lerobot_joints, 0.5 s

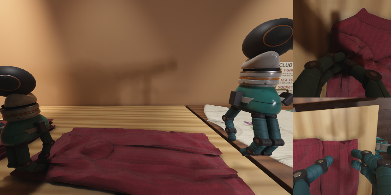R joints 89 72 -87 113 -88 74 60, 417 -241 116, 0 0 -100, -100 1 0, 33, tips 0 -25 146, 12 24 147, -12 24 147. L joints 72 73 -80 104 -95 69 48, 431 311 34, 0 0 -100, 100 0 0, 0, tips 0 5 146, 12 -3 146, -12 -5 147. Torso joints 482. Base. Head 0 14. Camera 201 0 288, 97 0 -24, 0 -100 0
{"right_j1.pos": 89.0, "right_j2.pos": 71.7, "right_j3.pos": -86.6, "right_j4.pos": 113.0, "right_j5.pos": -87.5, "right_j6.pos": 73.8, "right_j7.pos": 60.0, "right_grip.pos": 26, "right_thumb_x.pos": 0.0, "right_thumb_y.pos": -25.3, "right_thumb_z.pos": 145.5, "right_index_x.pos": 11.5, "right_index_y.pos": 24.5, "right_index_z.pos": 146.5, "right_middle_x.pos": -11.5, "right_middle_y.pos": 24.2, "right_middle_z.pos": 146.7, "left_j1.pos": 71.7, "left_j2.pos": 73.5, "left_j3.pos": -80.1, "left_j4.pos": 104.4, "left_j5.pos": -95.3, "left_j6.pos": 68.9, "left_j7.pos": 47.6, "left_grip.pos": 0, "left_thumb_x.pos": 0.0, "left_thumb_y.pos": 5.1, "left_thumb_z.pos": 145.9, "left_index_x.pos": 11.5, "left_index_y.pos": -3.2, "left_index_z.pos": 146.5, "left_middle_x.pos": -11.5, "left_middle_y.pos": -5.0, "left_middle_z.pos": 147.5, "t1.pos": 482.0, "forward.pos": 0.0, "left.pos": 0.0, "turn_left.pos": 0.0, "pan.pos": 0.1, "tilt.pos": 14.0}

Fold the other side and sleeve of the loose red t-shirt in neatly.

{"right_j1.pos": 89.0, "right_j2.pos": 71.7, "right_j3.pos": -86.6, "right_j4.pos": 113.1, "right_j5.pos": -87.5, "right_j6.pos": 73.8, "right_j7.pos": 60.1, "right_grip.pos": 26, "right_thumb_x.pos": 0.0, "right_thumb_y.pos": -25.2, "right_thumb_z.pos": 146.1, "right_index_x.pos": 11.5, "right_index_y.pos": 24.6, "right_index_z.pos": 146.9, "right_middle_x.pos": -11.5, "right_middle_y.pos": 24.6, "right_middle_z.pos": 147.1, "left_j1.pos": 71.4, "left_j2.pos": 74.1, "left_j3.pos": -80.0, "left_j4.pos": 105.5, "left_j5.pos": -95.5, "left_j6.pos": 68.7, "left_j7.pos": 47.9, "left_grip.pos": 0, "left_thumb_x.pos": 0.0, "left_thumb_y.pos": -22.7, "left_thumb_z.pos": 128.0, "left_index_x.pos": 11.5, "left_index_y.pos": 17.9, "left_index_z.pos": 134.4, "left_middle_x.pos": -11.5, "left_middle_y.pos": 19.2, "left_middle_z.pos": 134.1, "t1.pos": 482.0, "forward.pos": 0.2, "left.pos": 0.0, "turn_left.pos": 0.0, "pan.pos": 0.1, "tilt.pos": 13.8}
